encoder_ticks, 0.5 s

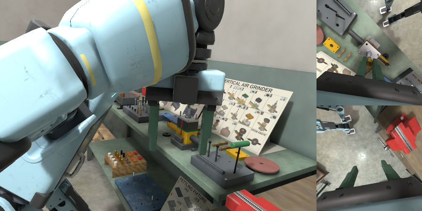R joints 157 78 -93 122 -64 115 -41, 344 -382 258, -1 -1 -100, 100 0 -1, 68. L joints -7 138 48 117 -56 75 -66, 427 227 197, -1 1 -100, -86 52 1, 17. Torso joints 388. Base. Camera 314 -738 407, -2 97 -24, 100 3 7
3833,2936,985,3434,1324,3353,1587,68,1963,3619,2592,3378,1412,2906,1301,17,388,0,0,2048

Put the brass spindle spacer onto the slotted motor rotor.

3833,2936,985,3434,1324,3353,1587,68,1961,3618,2589,3383,1406,2900,1304,0,388,0,0,2048
